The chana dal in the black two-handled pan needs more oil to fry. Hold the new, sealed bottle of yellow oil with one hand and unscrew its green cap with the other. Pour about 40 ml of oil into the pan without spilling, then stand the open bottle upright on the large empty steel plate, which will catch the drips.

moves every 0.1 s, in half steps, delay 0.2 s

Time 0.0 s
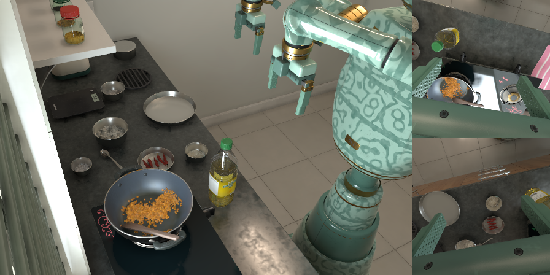C542 R545670555500600500548500412110e581634614 L560650451500600500547500412110e622603414

hold
R501508493497506497500
R502524482493514496500
R502542467486524491500 L500504503
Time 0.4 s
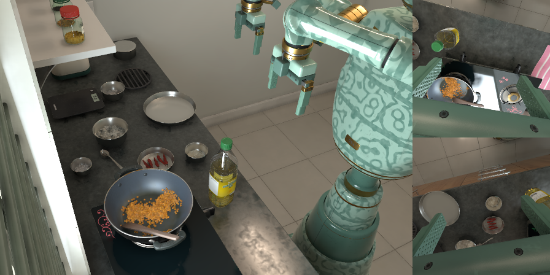C542 R545670555500600499547499412110e581634614 L560650451500600500547500412110e622603414

R502560453480534489500 L497506506500502500496
R502570445475542486500e496526499 L496510507e496504504
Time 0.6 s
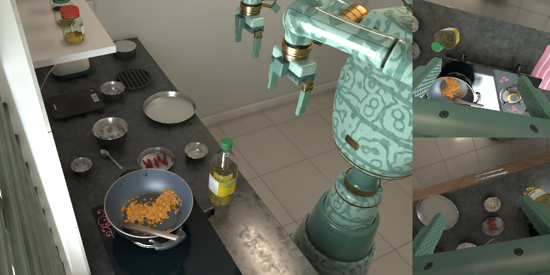C542 R545675551504600494538493408110e581635614 L560650451500600500547500412110e622604414

R503572441472544486500e499532501 L496512507500502500497e493508504
R505570442469544486500 L496514510500502500500
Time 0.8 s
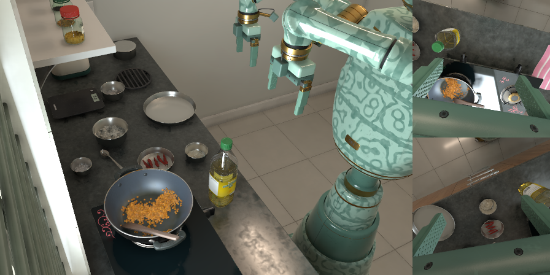C542 R545681546506599487528486405110e580636614 L560651451500600500547500412106e621604414

R505568439468544487500 L494514511500504500497
R505566439468546487500 L494516511
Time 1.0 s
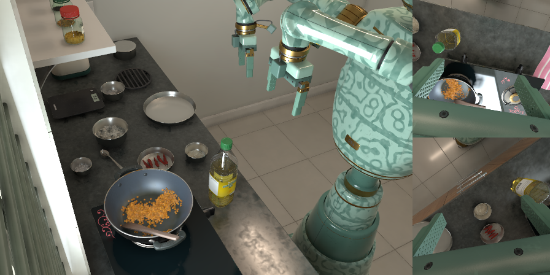C542 R545688540509597476511475404110e580639613 L559652452500600500546500411103e621605415

R505562442466544486500 L493518513500504500496
R506560443466544486500 L491520514500504500500
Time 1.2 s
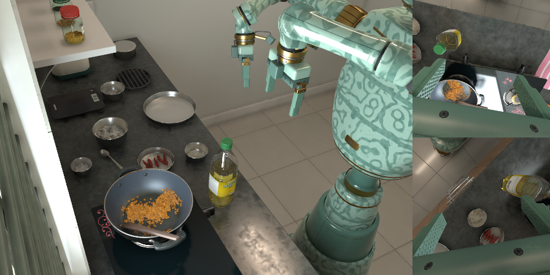C542 R546696534509593464493464407110e580641614 L558654454500600500545500411100e620606416

R506558443465544487500 L491520514500504500496
R506554446463542486500 L491522514500504500500
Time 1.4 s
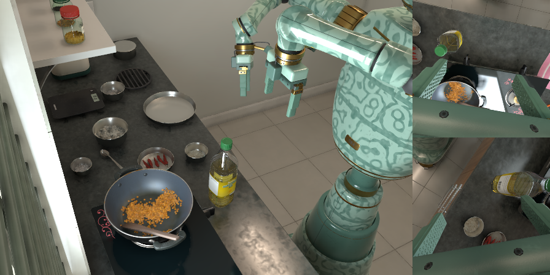C542 R546704526506586449472452417110e580643614 L557657455500600500543500410096e618608417

R505550448463542486500e494518494 L490522515500506500496e496508507
R505548451463542486500 L490524515e489514511
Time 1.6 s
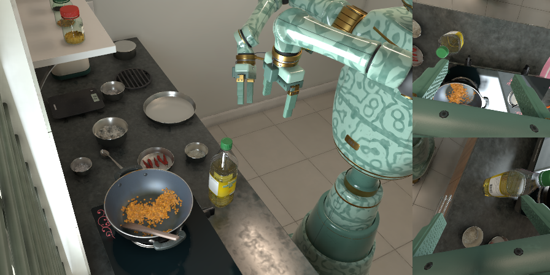C542 R547710520502578437457444429110e580644614 L556659457500600500542500409092e617609419

R506554446459544484500 L489524517500504500496
R505548451461542486500 L489524517500506500500
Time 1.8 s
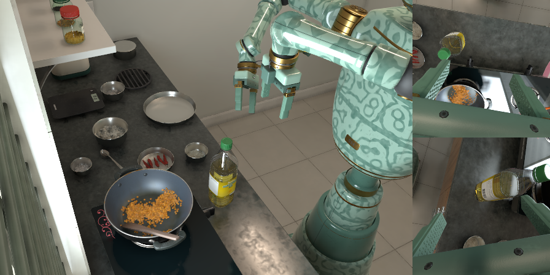C542 R546713516498572431449440439110e579645613 L555661458500600500540500408088e616609419

R503540455463540486500e476536476 L490524515501506501496
R503540458462540484500e479554473 L490524515501504501500
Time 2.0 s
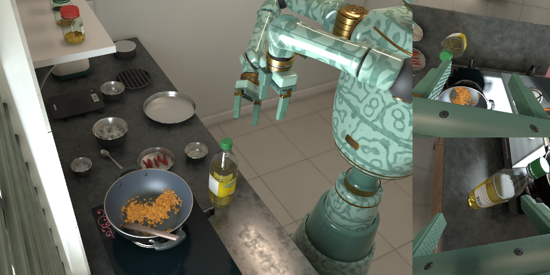C542 R547720509488559420434435462110e575649610 L553665461501600500538500408084e614612422

R505538459462540484500e479560467 L490522515500504500496
R503534460459538484500e476560459 L490522515499504501500
